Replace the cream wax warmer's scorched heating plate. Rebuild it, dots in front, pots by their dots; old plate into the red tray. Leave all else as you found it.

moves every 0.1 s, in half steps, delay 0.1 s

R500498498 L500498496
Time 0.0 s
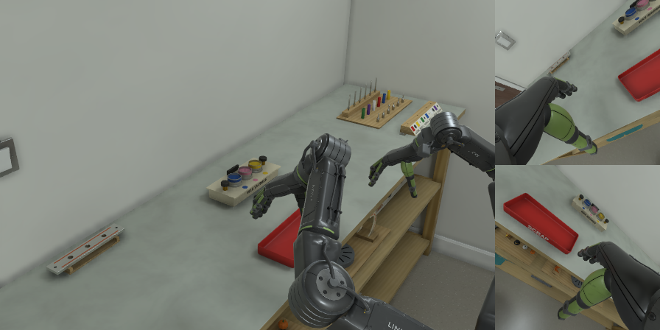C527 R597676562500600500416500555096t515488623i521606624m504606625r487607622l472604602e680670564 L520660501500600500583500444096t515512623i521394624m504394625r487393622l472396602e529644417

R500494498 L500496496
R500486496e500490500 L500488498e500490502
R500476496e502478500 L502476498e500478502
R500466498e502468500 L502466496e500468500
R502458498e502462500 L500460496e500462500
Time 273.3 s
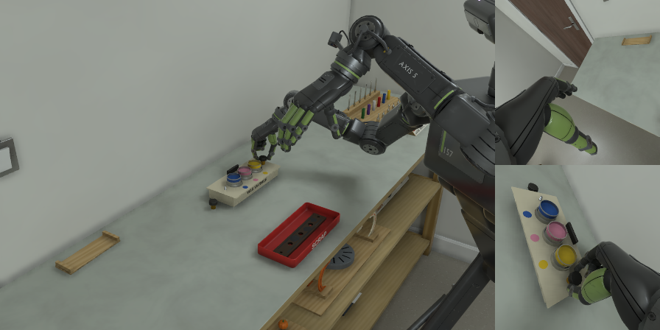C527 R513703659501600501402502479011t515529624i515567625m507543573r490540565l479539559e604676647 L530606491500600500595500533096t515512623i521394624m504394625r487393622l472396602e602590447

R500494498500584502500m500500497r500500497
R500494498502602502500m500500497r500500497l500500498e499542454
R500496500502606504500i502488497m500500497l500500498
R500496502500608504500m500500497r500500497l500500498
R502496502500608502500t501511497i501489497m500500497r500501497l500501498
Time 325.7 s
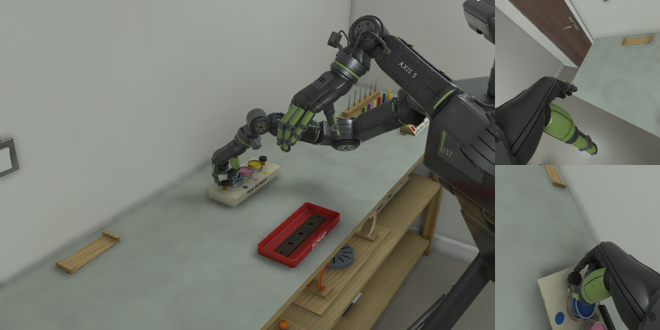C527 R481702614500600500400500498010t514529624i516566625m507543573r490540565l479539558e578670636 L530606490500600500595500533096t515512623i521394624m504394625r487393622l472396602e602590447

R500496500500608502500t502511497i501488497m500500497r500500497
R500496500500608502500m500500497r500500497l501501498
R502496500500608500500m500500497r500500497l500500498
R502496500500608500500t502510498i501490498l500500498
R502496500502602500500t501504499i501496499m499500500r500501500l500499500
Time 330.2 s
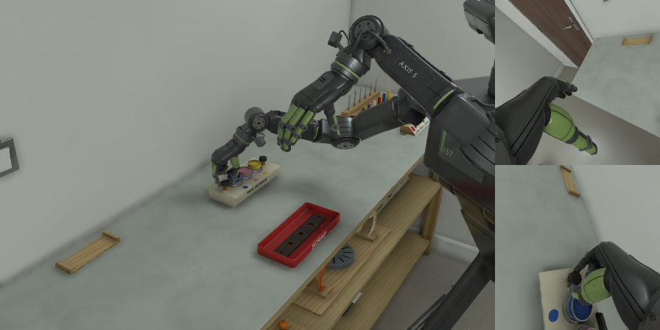C527 R481702614500600500404500474010t516530623i515566625m506544571r490541563l479540557e577668636 L530606491500600500595500533096t515512623i521394624m504394625r487393622l472396602e602590447

R502494498500602502500i501490497m500500497r500500497l501501498
R502494500500608502500t502511497m500500497l501501498
R500496500500608502500i501489497m500500497r500500497l500500498
R500496500502608502500m500500497r500501497l500500498
R502496500502608502500
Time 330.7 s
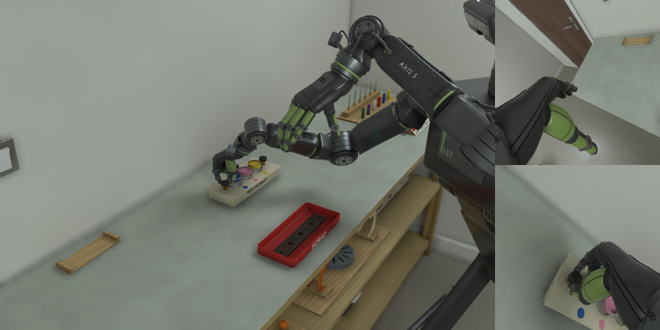C527 R481702614500600499422501563010t515530624i515566625m507543566r490540559l479540553e573675622 L530606490500600500595500533096t515512623i521394624m504394625r487393622l472396602e602590447

R502496502500606500500t501506499i501493499r500500499
R502496502500600500500t500501500i500499500m500500501r500499501l500500501
R504496500502578500500t500499500i500502500m500500502
R504496498502508500500
R502496500502438500500r500500501
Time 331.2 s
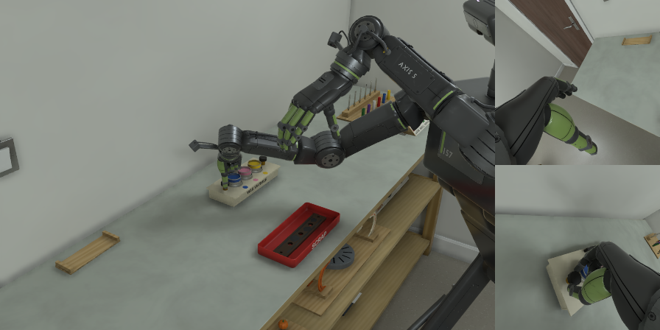C527 R481702614500600500493501600012t514528624i515568625m507543566r490540558l478541553e559666601 L530606490500600500595500533096t515512623i521394624m504394625r487393622l472396602e602590447

R504496500500404500500e556550574
R506496498500396500500i500499500
R504498498500392500500
R502498498500392500500t499500500
R502496496500392500500
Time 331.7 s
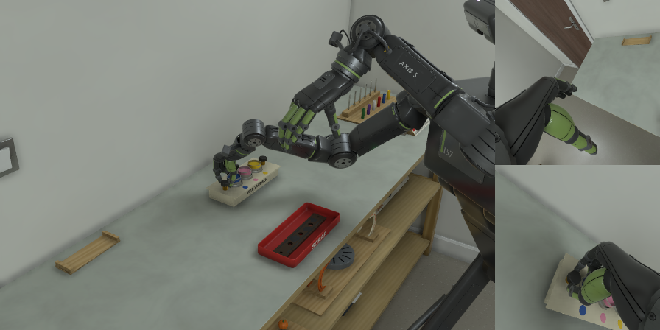C527 R481702614501600500418500557013t515528624i515568625m507544566r491540559l478541553e572676618 L530606491500600500595500533096t515512623i521394624m504394625r487393622l472396602e602590447

R502496496500392500500t500498500i500497500m500500508r500500507l500498506
R502494498498394500500t500503500
R504494498498402500500t501508498i501492498m500500504r499501503l500500503
R502494498498466502500t502513497i502488497m500500497r500500497l501501498
R502494498498546502500t501511497m500500497r500500497
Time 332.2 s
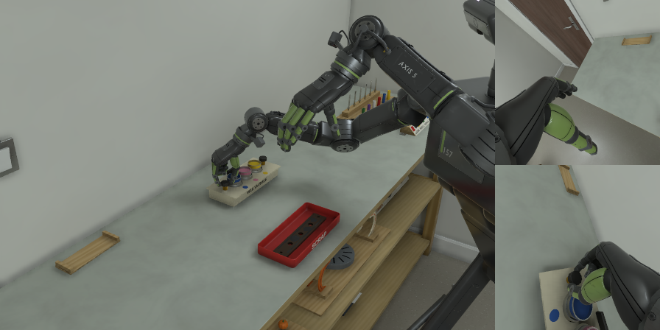C527 R481702614501600501405501470010t515529624i515566625m507543573r490541564l478539558e577670634 L530606491500600500595500533096t515512623i521394624m504394625r487393622l472396602e602590447

R502494496498592502500t500511497i501489497m500500497r500500497l501501498
R500494496500604504500t502511497m500500497r500500497l500500498
R500494498500608504500i501488497l500500498
R500494500500608502500m500500497r500500497l500500498
R500494500500608500500
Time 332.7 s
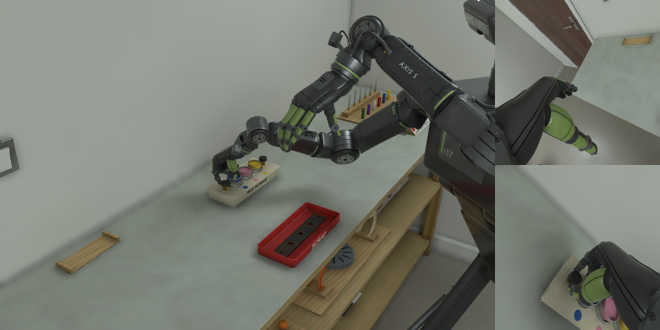C527 R481702614500600499415500553010t514530624i515566625m507543568r490540560l479540554e575675624 L530606490500600500595500533096t515512623i521394624m504394625r487393622l472396602e602590447

R502494500502608500500t502510497i501490497m500500498l500500498
R502494500502606502500t501505499i501496499m500500499l500500499
R502494500502600502500t499500500i500501500m500500501r500500501l500500501
R504494498502552500500t500498500i500503500
R504494498502476500500e511512520
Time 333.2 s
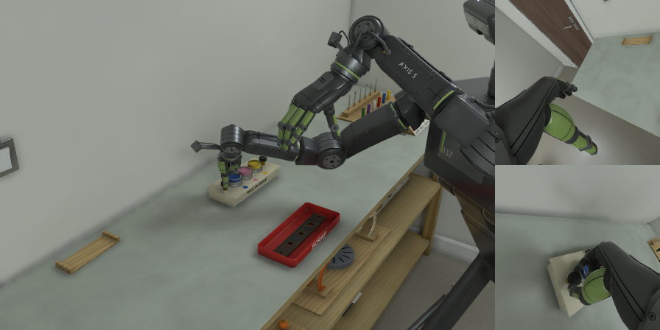C527 R481702614500600500492500600011t513529624i516567625m507543566r490540559l478540553e560667602 L530606490500600500595500533096t515512623i521394624m504394625r487393622l472396602e602590447

R504496500500422500500
R506498500500400498500m500500501r500500501l500500501
R504498498500394498500t500499500
R502498498500392500500m500500503r500500502l500500502
R502496496500392500500t501498500m500500504r500500502e544498583
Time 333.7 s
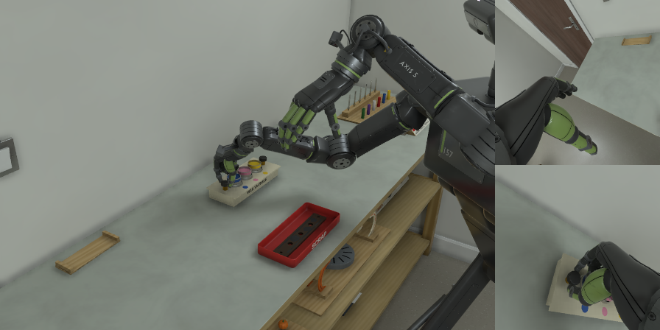C527 R481702614501600500425500566014t514527624i516568625m507543568r490540560l478540555e570675616 L530605491500600500595500533096t515512623i521394624m504394625r487393622l472396602e602590447

R502496496498394500500m500500505r500499503l500500502
R502496498498394500500m499500505r500500505l501499504
R504496500498396500500t501504500i500496500m499500502r500500503l501499503
R502494502498412502500t500501500i499499500m500501502r500501503
R502494500498450502500t500503500i500496499m500501500r499500500
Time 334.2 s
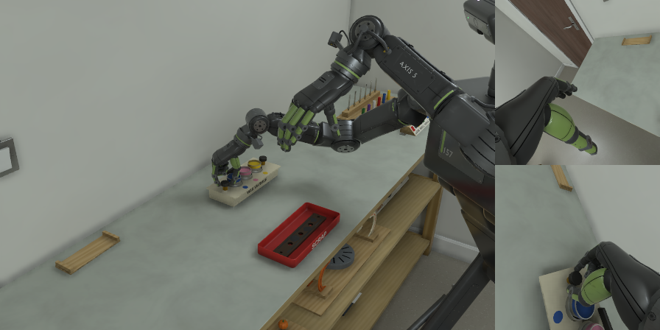C527 R482702614501600501403501474013t515527624i516568625m506543574r491540565l479539559e577671634 L530606491500600500595500533096t515512623i521394624m504394625r487393622l472396602e602590447

R502496498t500508499i501491498m500500497r499500498l500500498
Rt501512497i502488497r500500497
Rm500500497r500500497l501500497
R502496500498514500500t501511497i501489497m500500497r500500497
R502498500500550500500m500500497r500500497l501501498
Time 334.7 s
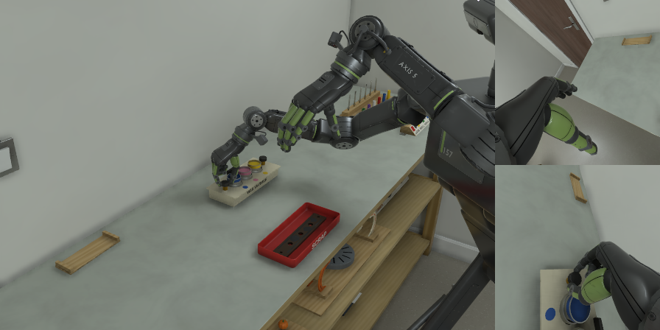C527 R481702614500600500407500462010t515529624i516565625m506543570r490540563l479539557e576668636 L530606490500600500595500533096t515512623i521394624m504394625r487393622l472396602e602590447

R502498498502584500500m500500497r500500497l500500498
R502496498500600502500m500500497r500500497l500500498
R502496500500606502500
R502496500500608500500m500500497r500501497l500501498
R502496500500608500500
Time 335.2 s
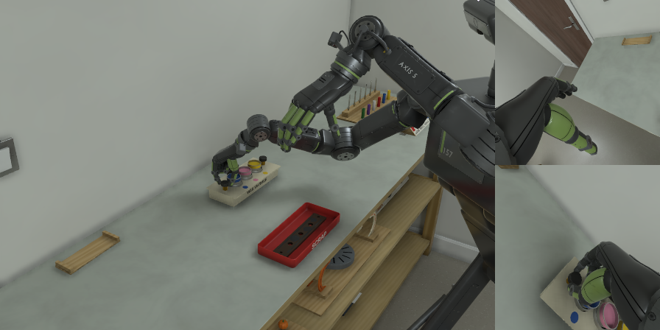C527 R481702614500600499410500543010t515530624i515565625m506544566r490540559l479539554e576674628 L530606490500600500595500533096t515512623i521394624m504394625r487393622l472396602e602590447

R502496502502606500500
R504496502502606500500t501507498i501492498m500501499
R504496500502602500500t500502500i500498500m500500501r500500501
R504496500502588500500t499499500i500502500l500500501
R504496500502522500500t499499500i500502500
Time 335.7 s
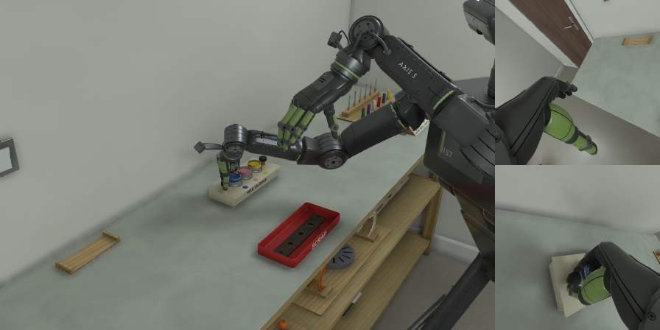C527 R481702614500600500485500599011t515529624i515566625m506544564r490541558l479540552e562669605 L530606490500600500595500533096t515512623i521394624m504394625r487393622l472396602e602590447

R504498498500448500500
R506498500500408500500t500499500
R504496500500396500500e556540584
R502496498500394500500
R502498496500394500500i500499500
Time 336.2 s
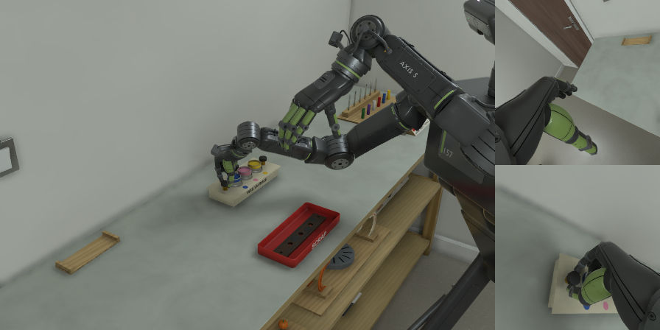C527 R481702614500600500433500574013t515527624i515567625m506544565r490541558l478540553e568674614 L530606491500600500595500533096t515512623i521394624m504394625r487393622l472396602e602590447

R502496496498394500500
R502496496498394500500t500501500i500501500m500500505r500499504l501499504
R502496498498394500500t500502500i500498500m500500509r500500508l501499506
R504496500498398500500t501507499i501493499m500500506r500500505l501499504
R502494500498452502500t501511497i501488497m500501499r500501499l500501499
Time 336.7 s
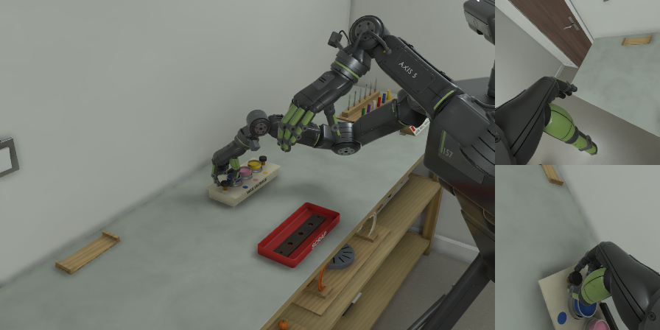C527 R482702614501600501401501484012t515528624i515568625m506543571r490540564l479539558e577672633 L530606490500600500595500533096t515512623i521394624m504394625r487393622l472396602e602590447

R500494500498534502500i502488496m500500497l500500497
R500494498498586502500t500511497i502488497m500500497
R500494498500604502500m500500497r500500497l500501498
R502494500500606502500m500500497l501501498
R500494500500606502500t502511497m500500497r499500497l501501498
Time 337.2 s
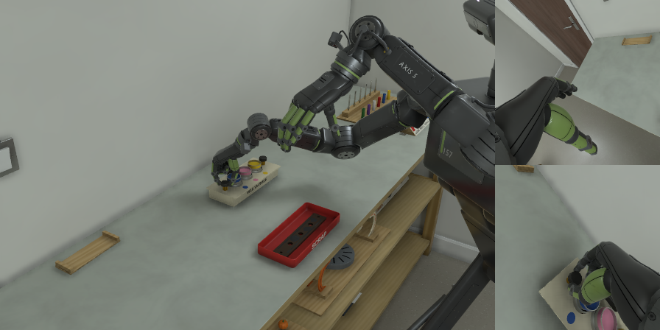C527 R481702614500600500405500532010t514530624i516566625m507544568r491541560l479540555e577674630 L530606490500600500595500533096t515512623i521394624m504394625r487393622l472396602e602590447

R500494500500608502500m500500497r499501497l500501498
R502494502502608500500
R502496502502604500500t501506499i500494499m500500499r500500499l500500499
R502496502502600500500t500501500i500501500m500500502r501499502l501500501
R504494500502566500500t501498500i500503500
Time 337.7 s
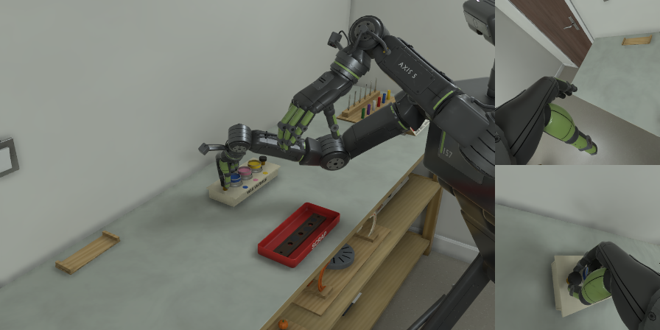C527 R480702614500600499475500597010t513529624i516565625m507544564r490541557l478541552e564671607 L530606490500600500595500533096t515512623i521394624m504394625r487393622l472396602e602590447

R504494498502490500500t502499500l501500501
R504496500500428500500e542542557
R506498500500402500500l500499500
R504498498500396500500i500499500
R502498498500394500500
